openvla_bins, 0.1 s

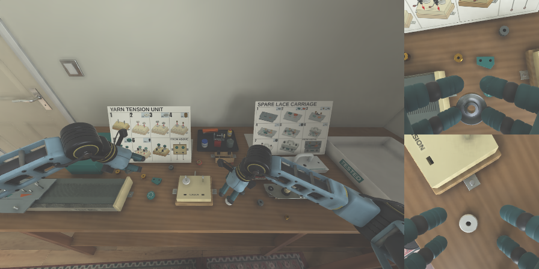R 101 213 537, -25 64 73, 51 -55 66, 49, tips 19 -30 115, 19 35 120, -19 35 120, -19 -35 120. L -264 115 509, 6 45 89, 99 11 -13, 13, tips 19 15 109, 19 -15 109, -19 -18 110, -19 18 110. Base. Head 0 40. Camera 596, 0 -76 -65

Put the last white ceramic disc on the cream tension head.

128 130 129 128 128 128 104 128 130 122 128 130 122 128 130 122 128 127 122 128 128 128 128 128 128 30 128 128 128 128 128 128 128 128 128 128 128 128 128 128 128 128 128
